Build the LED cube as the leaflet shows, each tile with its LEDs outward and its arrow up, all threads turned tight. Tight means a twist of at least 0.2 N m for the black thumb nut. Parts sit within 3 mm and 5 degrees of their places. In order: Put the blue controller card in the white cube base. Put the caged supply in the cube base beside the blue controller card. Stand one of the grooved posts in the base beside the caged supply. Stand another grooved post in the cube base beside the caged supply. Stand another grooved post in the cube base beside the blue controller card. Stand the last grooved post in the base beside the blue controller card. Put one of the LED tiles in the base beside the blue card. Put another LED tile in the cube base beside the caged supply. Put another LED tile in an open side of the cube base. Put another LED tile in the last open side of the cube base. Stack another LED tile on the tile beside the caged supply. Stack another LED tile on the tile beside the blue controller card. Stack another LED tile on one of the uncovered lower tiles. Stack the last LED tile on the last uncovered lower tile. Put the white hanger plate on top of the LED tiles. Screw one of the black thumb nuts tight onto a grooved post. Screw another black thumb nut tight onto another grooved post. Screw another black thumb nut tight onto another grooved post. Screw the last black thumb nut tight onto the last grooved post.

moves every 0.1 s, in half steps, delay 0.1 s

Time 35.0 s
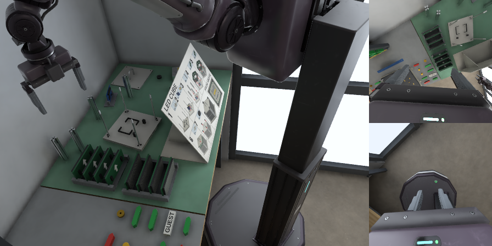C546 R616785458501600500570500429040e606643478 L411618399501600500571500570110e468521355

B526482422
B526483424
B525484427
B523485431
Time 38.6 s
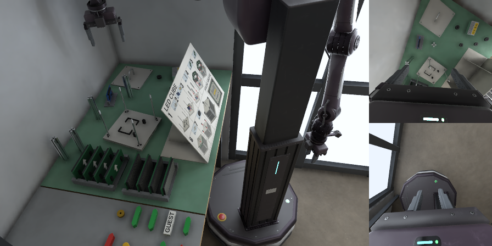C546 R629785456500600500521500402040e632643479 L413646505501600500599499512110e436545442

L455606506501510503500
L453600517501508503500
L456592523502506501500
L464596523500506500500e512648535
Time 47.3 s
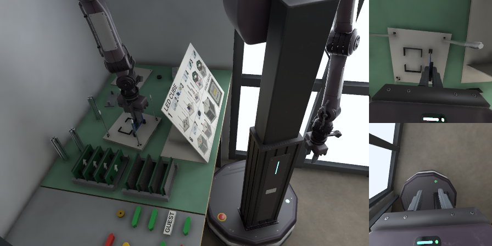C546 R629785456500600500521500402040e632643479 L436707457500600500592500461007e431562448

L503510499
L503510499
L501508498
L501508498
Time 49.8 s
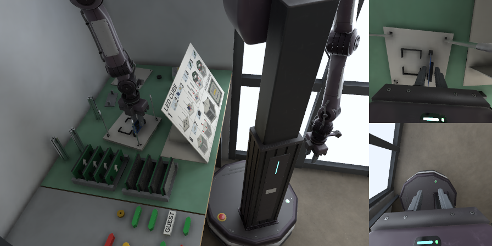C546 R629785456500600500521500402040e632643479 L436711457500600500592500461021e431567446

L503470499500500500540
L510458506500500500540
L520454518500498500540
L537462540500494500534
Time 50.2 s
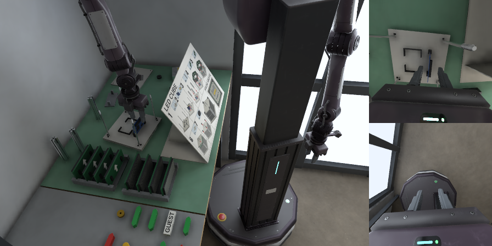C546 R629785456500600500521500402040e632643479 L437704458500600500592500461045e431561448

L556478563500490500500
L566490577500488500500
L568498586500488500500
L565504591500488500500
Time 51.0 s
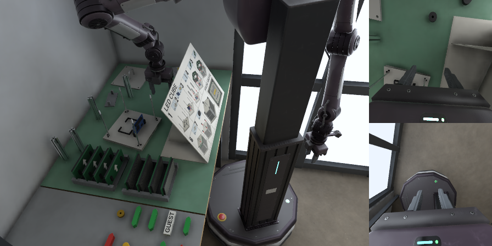C546 R629785456500600500521500402040e632643479 L462702494500600500598500478072e432581444

L541512605499488502500
L536510606500488500500
L531510606500488500500
L526512607500488500500
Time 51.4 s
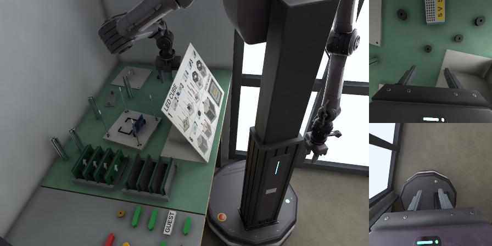C546 R629785456500600500521500402040e632643479 L470705518500600500599500489072e441607452

L520512609500486500500
L514510607500486500500
L510510603501488503500
L506514586501490503500
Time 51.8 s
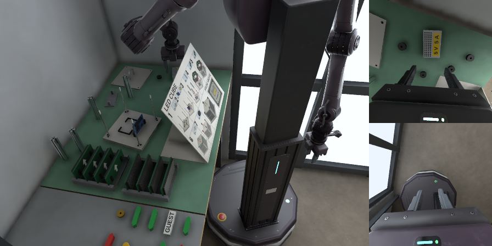C546 R629785456500600500521500402040e632643479 L474708543501600500600499499072e451620471

L502518564502492501500
L499522534
L498522511
L500514500
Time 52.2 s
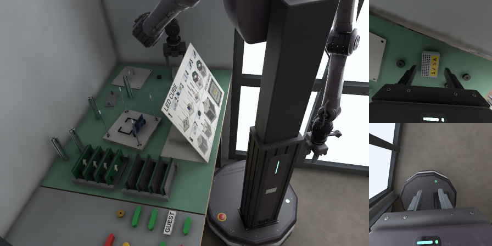C546 R629785456500600500521500402040e632643479 L474713555500600500600500503072e459622484

L501504498
hold
hold
L500508496
L500520496
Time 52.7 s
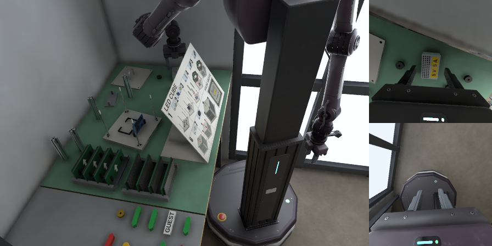C546 R629785456500600500521500402040e632643479 L474714555500600500600500503072e459623485

L500532496
L501536498
L501530498
L501520498
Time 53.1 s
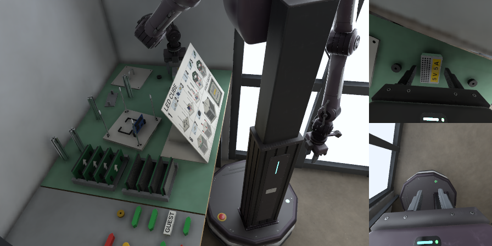C546 R629785456500600500521500402040e632643479 L474721554500600500600500503072e461624485

L501510498
hold
hold
hold
L500498500500500500460
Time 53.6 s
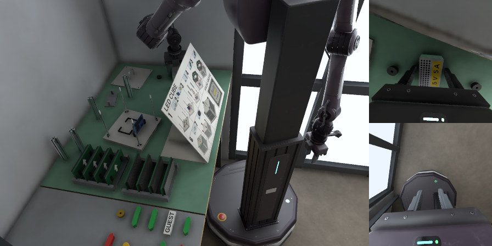C546 R629785456500600500521500402040e632643479 L474724554500600500600500503072e462625485

L501498498500500500460
L501498498500500500460
L499498497500500500460
L501498498500500500460
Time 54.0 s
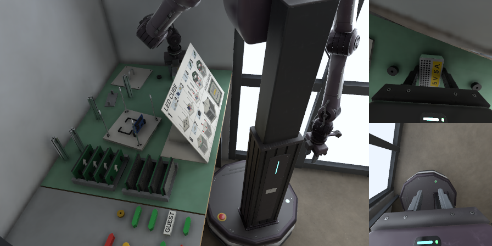C546 R629785456500600500521500402040e632643479 L474724554500600500600500503051e462625485

L501498498500500500490
L501498498500500500490
L501498498500500500490
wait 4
L501484498
L498468492
L485460470500504500500
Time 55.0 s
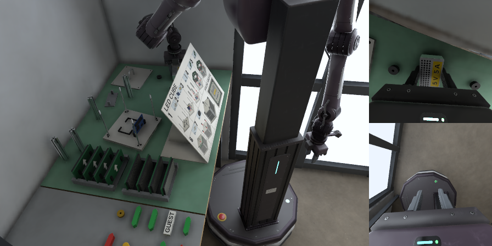C546 R629785456500600500521500402040e632643479 L474721554500600500600500503050e462625485

L473460447500508500500
L457464422500510500500
L448468403500512500500
L444472396500514500500
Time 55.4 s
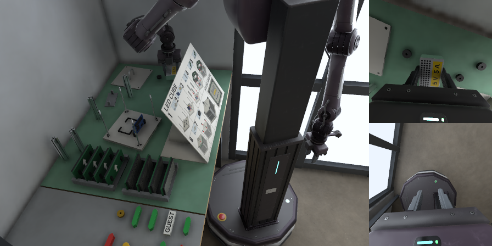C546 R629785456500600500521500402040e632643478 L467713541500600500600500497050e453621474

L443472398498514499500e444436421
L445472399498514499500e446422425
L445472399500514500500
L445472399500514500500
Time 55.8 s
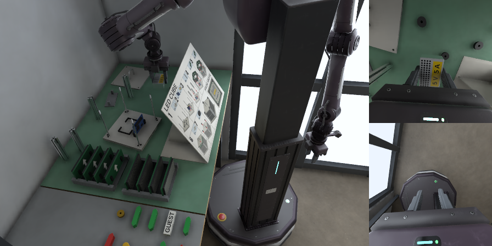C546 R629785456500600500521500402040e632643478 L454708518500600500599500486050e440607455

L446472397500514500500
L446474397500514500500
L444476396500514500500
L444482396500514500500
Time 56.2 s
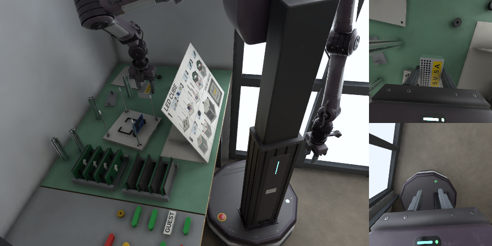C546 R629785456500600500521500402040e632643479 L441702496500600500597500475050e432582445

L444490396500514500500
L443506398500512500500
L447524404500512500500
L458548420500510500500
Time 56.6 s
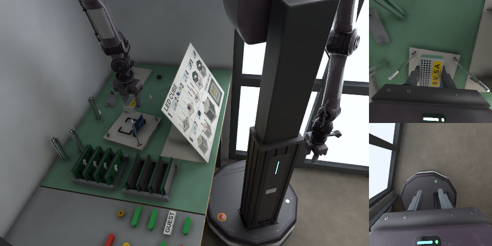C546 R629785456500600500521500402040e632643479 L428702473500600500594500465050e431562448

L470562444500508500500
L486554469
L497536489
L503516499
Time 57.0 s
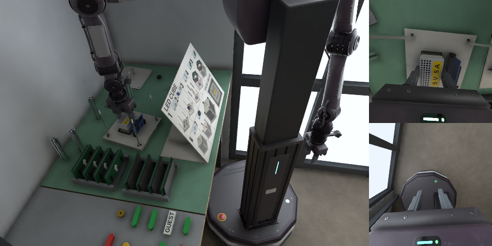C546 R629785456500600500521500402040e632643479 L422714463501600500592499461050e431571445

hold
hold
hold
hold
L501500498
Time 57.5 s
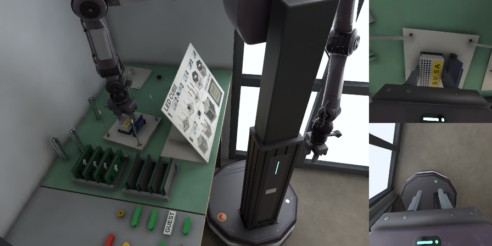C546 R629785456500600500521500402040e632643479 L423716463500600500592500461050e432574444

L503502499
L503506499501500503500
L503508499
L503508499500500500500
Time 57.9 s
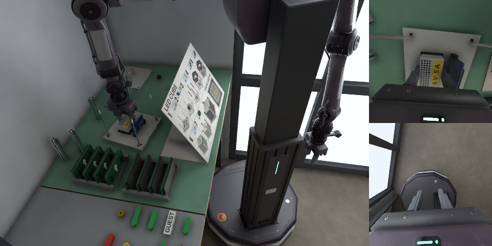C546 R629785456500600500521500402040e632643479 L422717463500600500592500461050e432575443

L500508500
L501508498
L503508499
hold
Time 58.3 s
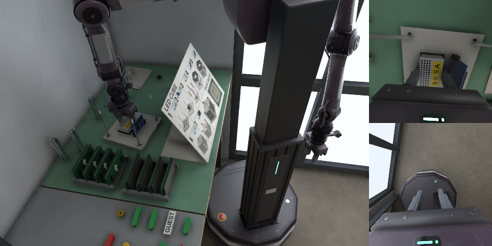C546 R629785456500600500521500402040e632643479 L423719463500600500592500461050e432577442

L503498499
hold
hold
hold
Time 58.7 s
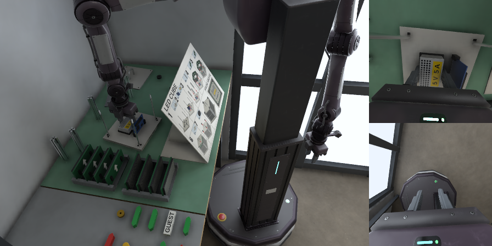C546 R629785456500600500521500402040e632643479 L423720463500600500592500461050e432578442

hold
hold
L500498500500500500510
hold
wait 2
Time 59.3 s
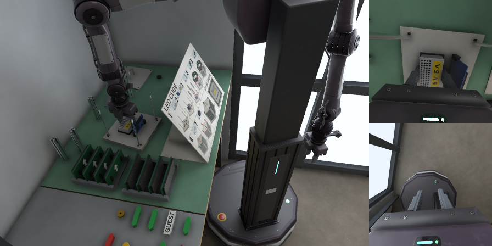C546 R629785456500600500521500402040e632643479 L423720463500600500592500461050e432578442

hold
hold
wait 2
L503486499
L503472499
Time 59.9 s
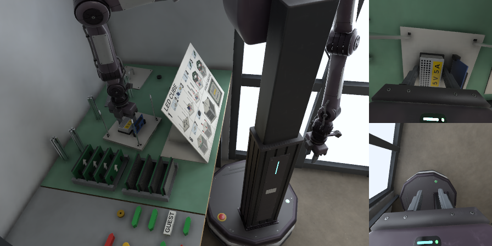C546 R629785456500600500521500402040e632643479 L423720463500600500592500461060e432578442

L503456499
L503444499
L503438499
L503438499
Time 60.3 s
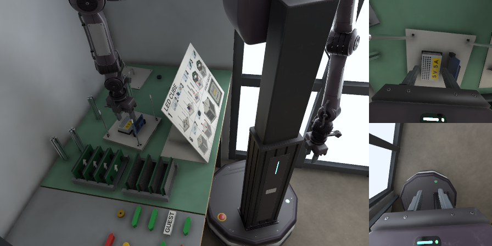C546 R629785456500600500521500402040e632643479 L422711463500600500592500461060e431568446

L501438498
L501438498
L503438499
L503438499
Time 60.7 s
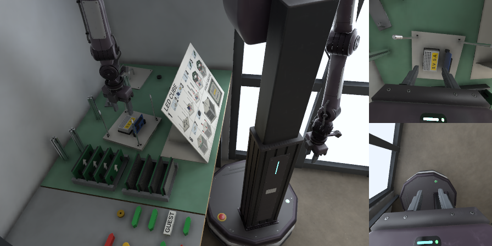C546 R629785456500600500521500402040e632643479 L422697463500600500592500461060e432553451

L501438498
L503440499
L503452499
L503466499
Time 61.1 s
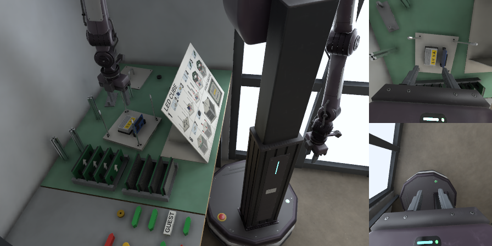C546 R629785456500600500521500402040e632643479 L423683463500600500592500461060e437539454

L501482498
hold
hold
hold
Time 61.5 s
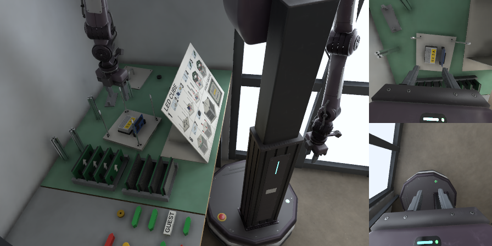C546 R629785456500600500521500402040e632643479 L422679463500600500592500461060e438535455

hold
hold
L504498498
L505498499
hold
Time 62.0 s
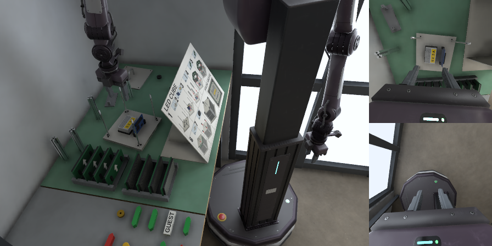C546 R629785456500600500521500402040e632643479 L423679463500600500592500461060e438535455

hold
hold
B500500504
B501500515
B503499531
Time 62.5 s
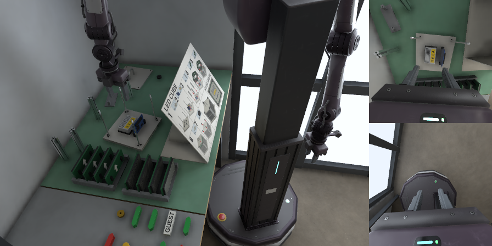C546 R629785456500600500521500402040e632643479 L423679462500600500592500461060e438535455

B505498545
B506498556
B506498564
B506498568
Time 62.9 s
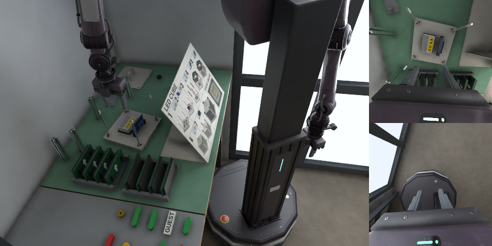C546 R628785467500600500534500406040e628643489 L423679446500600500596500473060e439535440

B506499568
B506499563
B505499554
L503498500 B504499542
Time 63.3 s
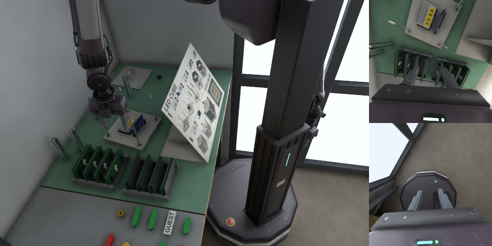C546 R624785482500600500552500415040e619643505 L427679420500600500600500494060e444535418

B503499528
B501499512
hold
hold
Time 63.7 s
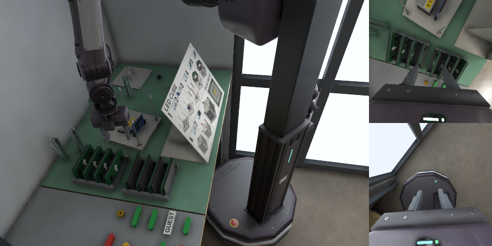C546 R621785489500600500560500420040e614643511 L431679409500600500600500503060e448535408

hold
hold
hold
hold
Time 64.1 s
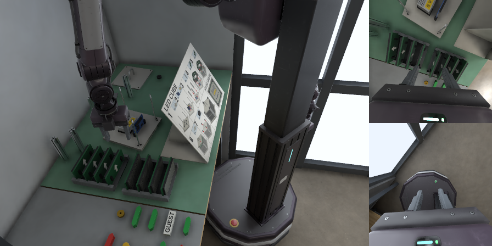C546 R621785489500600500560500420040e614643510 L431679409500600500600500503060e448535409

Le507502485
Le514504471
Le516508464
Le516508464
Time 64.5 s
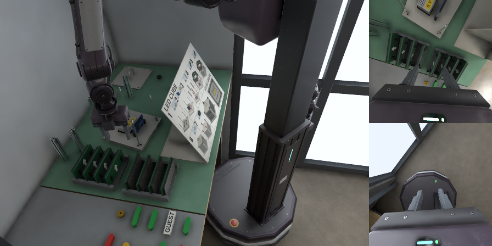C546 R621785489500600500560500420040e614643511 L431679409500600500600500503060e450536405

Le517510466
Le517510468
Le517512468
Le515512472
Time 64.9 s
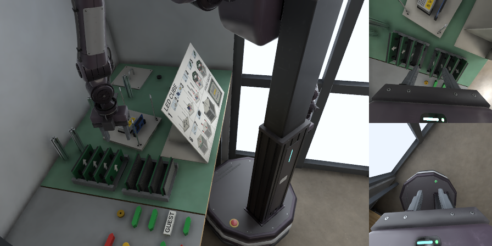C546 R621785489500600500560500420040e614643511 L431679409500600500600500503060e453538398

Le516514471
L497498502e513514476
L486500508500502500500e502514489
L470502516500506500500
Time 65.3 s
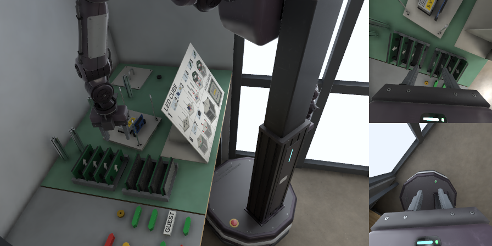C546 R621785489500600500560500420040e614643511 L430679409500600500600500502060e457541392

L443504531500510500500
L421506541500514500500
L404508548500516500500
L398508550498518501500
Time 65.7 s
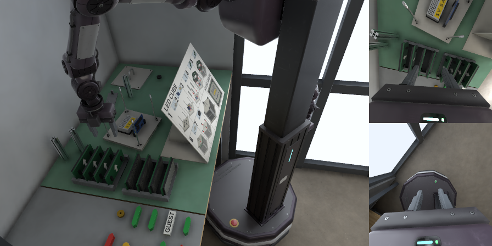C546 R621785489500600500560500420040e614643511 L415680417500600500600500493060e453548392

L397506551498518501500
L397506551500518503500
L400506549500516503500
L408508543500514500500
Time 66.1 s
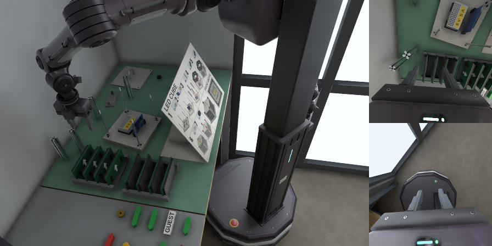C546 R621785489500600500560500420040e614643511 L391682428500600500598500480060e446568396

L428512537500514500500
L449518529498510501500
L473522514498506501500
L491520504
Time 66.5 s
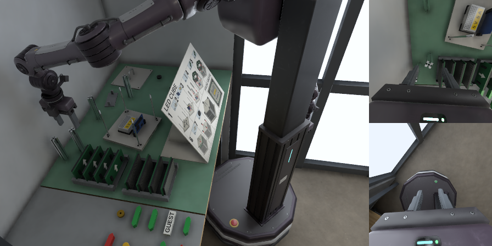C546 R621785489501600500560500420040e614643511 L377686436501600501596499472060e441590410

L499510498
hold
hold
hold
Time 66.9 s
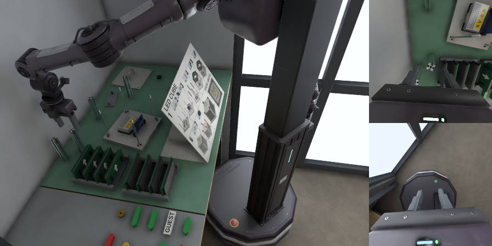C546 R621785489500600500560500420040e614643510 L376689436501600500596499471060e441592414

L503496500500510503482
L503496500500524503500
L504498499500538500500
L506502501500546500500
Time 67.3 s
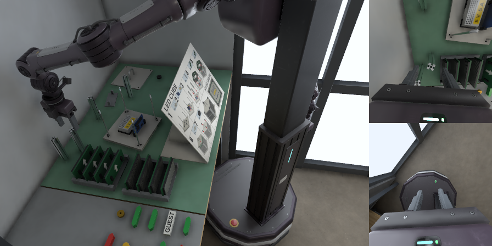C546 R621785489500600500560500420040e614643510 L376689436500600500591500459059e441592413

L506520501500534500500
L503538500500516500500
L503554500500506500500
L503560500
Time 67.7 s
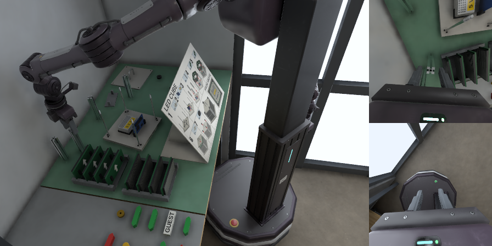C546 R621785489500600500560500420040e614643510 L376695436500600500580500441042e440594416

L503548500
L503528500
L503512498
hold
